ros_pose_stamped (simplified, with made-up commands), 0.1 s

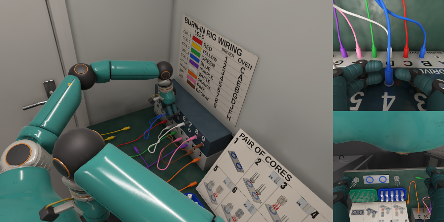R 197 -63 326, 1 0 -100, 0 100 0, 126, tips 0 -75 146, 12 74 147, -12 74 147. L 645 360 124, 15 -5 -99, 8 100 -3, 19, tips 0 19 130, 12 -17 131, -12 -17 130. Base. Camera 169 -317 840, 43 63 -64, 85 -52 6
right_pose: {position: {x: 0.1973, y: -0.0634, z: 0.3263}, orientation: {x: 0.001, y: 1.000, z: 0.000, w: 0.003}}
right_gripper: {position: 0.1261}
right_thumb: {thumb_x: 0.0000, thumb_y: -0.0749, thumb_z: 0.1456}
right_index: {index_x: 0.0115, index_y: 0.0736, index_z: 0.1467}
right_middle: {middle_x: -0.0115, middle_y: 0.0736, middle_z: 0.1467}
left_pose: {position: {x: 0.6448, y: 0.3596, z: 0.1243}, orientation: {x: 0.040, y: 0.996, z: -0.020, w: 0.074}}
left_gripper: {position: 0.0188}
left_thumb: {thumb_x: 0.0000, thumb_y: 0.0187, thumb_z: 0.1297}
left_index: {index_x: 0.0115, index_y: -0.0171, index_z: 0.1306}
left_middle: {middle_x: -0.0115, middle_y: -0.0171, middle_z: 0.1304}
base: {forward: 0.0000, left: 0.0000, turn_left: 0.000}

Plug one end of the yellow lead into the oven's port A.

left_pose: {position: {x: 0.6441, y: 0.3597, z: 0.1328}, orientation: {x: 0.040, y: 0.996, z: -0.020, w: 0.074}}
left_gripper: {position: 0.0176}
left_thumb: {thumb_x: 0.0000, thumb_y: 0.0182, thumb_z: 0.1300}
left_index: {index_x: 0.0115, index_y: -0.0169, index_z: 0.1302}
left_middle: {middle_x: -0.0115, middle_y: -0.0170, middle_z: 0.1306}
